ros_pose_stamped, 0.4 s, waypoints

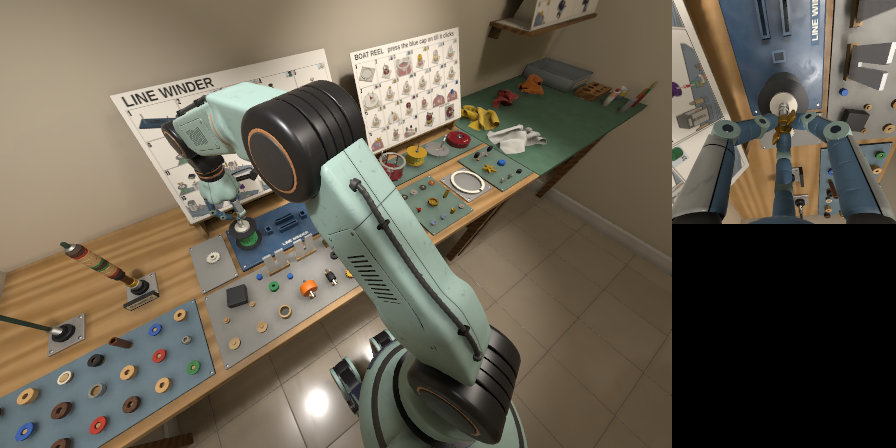R 550 191 147, 0 0 -100, -80 60 0, 14, tips 0 -16 146, 13 7 146, -12 6 146. Base. Camera 37 171 669, 50 -32 -80, -53 -85 0
pose: {position: {x: 0.5496, y: 0.1908, z: 0.1471}, orientation: {x: 0.449, y: -0.894, z: 0.000, w: 0.001}}
gripper: {position: 0.0141}
thumb: {thumb_x: 0.0000, thumb_y: -0.0165, thumb_z: 0.1460}
index: {index_x: 0.0134, index_y: 0.0074, index_z: 0.1462}
middle: {middle_x: -0.0117, middle_y: 0.0064, middle_z: 0.1458}
base: {forward: 0.0000, left: 0.0000, turn_left: 0.000}

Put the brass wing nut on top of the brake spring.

pose: {position: {x: 0.5489, y: 0.1908, z: 0.1448}, orientation: {x: 0.448, y: -0.894, z: -0.001, w: 0.002}}
gripper: {position: 0.0000}
thumb: {thumb_x: 0.0000, thumb_y: -0.0038, thumb_z: 0.1393}
index: {index_x: -0.0007, index_y: -0.0044, index_z: 0.1372}
middle: {middle_x: 0.0003, middle_y: -0.0024, middle_z: 0.1388}
